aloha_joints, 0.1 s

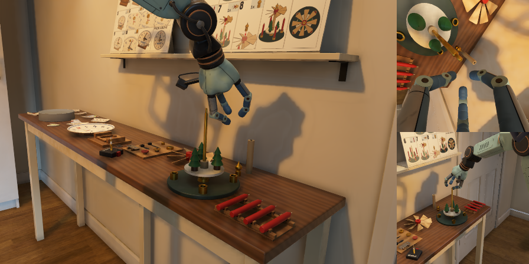R joints 20 6 99 29 34 -38, 562 -139 190, 57 2 -82, 82 -1 57, 30, tips 0 -23 146, 20 11 147, -20 12 146. Torso joints 124. Base. Camera -22 -582 305, 71 67 -22, 69 -72 4
[0.349, 0.110, 1.720, 0.503, 0.590, -0.665, 0.21, 0.000, -0.023, 0.146, 0.020, 0.011, 0.147, -0.020, 0.012, 0.146, 0.124, 0.000, 0.000, 0.000]

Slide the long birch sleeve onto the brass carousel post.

[0.287, 0.241, 1.590, 0.397, 0.576, -0.530, 0.21, 0.000, -0.022, 0.146, 0.021, 0.012, 0.146, -0.020, 0.012, 0.146, 0.124, 0.000, 0.000, 0.000]
